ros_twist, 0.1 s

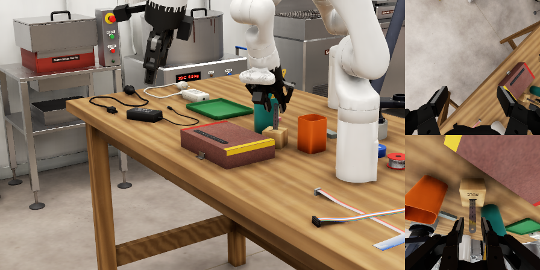R 262 117 118, -15 -48 -86, 96 -29 0, 32. L 472 569 302, 25 -24 -94, -3 -97 25, 85. Camera 180 1743 533, 16 -94 -29, -99 -16 -3

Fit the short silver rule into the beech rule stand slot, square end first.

right_twist: {linear: {x: -0.002, y: -0.007, z: 0.083}, angular: {x: 0.00, y: 0.00, z: 0.00}}
right_gripper: {position: 0.032}
left_twist: {linear: {x: 0.000, y: 0.000, z: 0.000}, angular: {x: 0.00, y: 0.00, z: 0.00}}
left_gripper: {position: 0.085}
